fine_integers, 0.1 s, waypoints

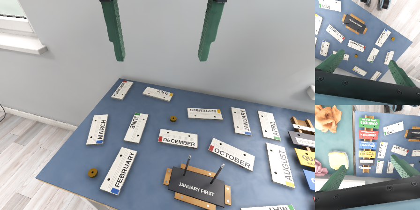R 333 -497 1149, 0 0 -100, 0 100 0, 110. L 432 -7 1147, 0 0 -100, 0 100 0, 110. Base. Head 0 44. Camera 218 0 1245, 72 0 -69, 0 -100 0
33282,-49681,114918,2,31403,5,11000,43190,-681,114738,0,31416,2,11000,0,0,0,-19,7680

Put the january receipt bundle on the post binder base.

33369,-50409,114355,-531,31309,392,11000,43163,-732,114712,0,31415,1,11000,15,-69,4,-73,7688
